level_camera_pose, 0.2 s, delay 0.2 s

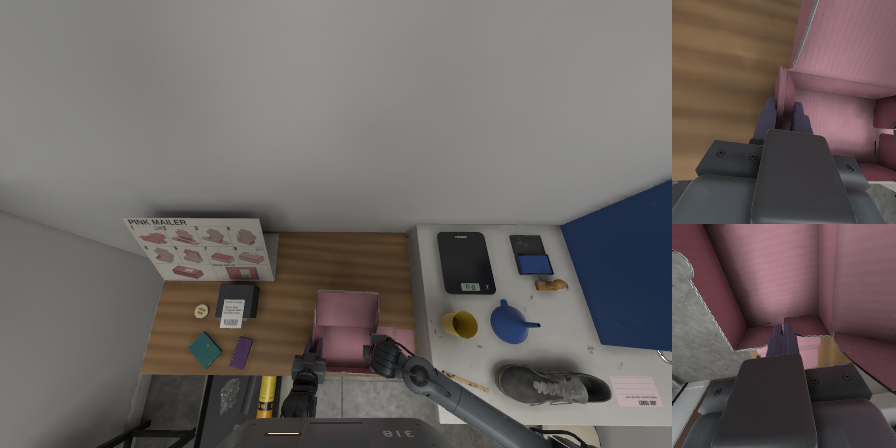R 125 886 -90, 0 100 1, 5 -1 100, 2. L -69 893 -75, 11 74 67, 99 -5 -10, 24. Base. Head 0 69. Camera 1749, 0 93 36, 100 0 0
R531721228500600501505499600002 L483723231511574567599495490024 B500500500 E500500

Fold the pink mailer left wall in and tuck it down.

R532724227501600500505500600007 L481727231502575567600502494000
